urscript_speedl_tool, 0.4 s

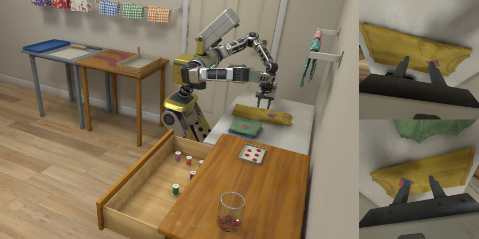R 568 783 1729, 8 97 23, -94 0 34, 50. L 611 783 1847, -8 97 -23, 94 0 -34, 50. Base. Camera 1644, 2 46 89, 100 -5 0

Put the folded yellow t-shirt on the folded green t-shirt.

speedl(in_tool([-0.053, 0.008, 0.013, -0.03, 0.00, -0.11]), a=5) # right
rq_move(140) # right
speedl(in_tool([0.052, -0.022, -0.014, -0.02, 0.00, -0.11]), a=5) # left
rq_move(139) # left
set_base([0.004, 0.000, -0.100])
